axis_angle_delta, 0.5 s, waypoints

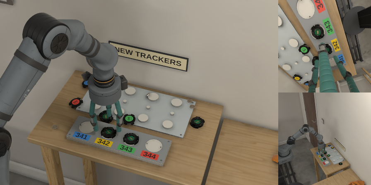R 576 -66 49, 5 0 -100, -95 -29 -5, 72. Base. Camera -305 -474 1104, 69 23 -69, 33 -94 1

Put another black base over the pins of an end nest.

position: 3.1 1.3 0.2; rotation: -0.11 -0.14 0.98 36.8
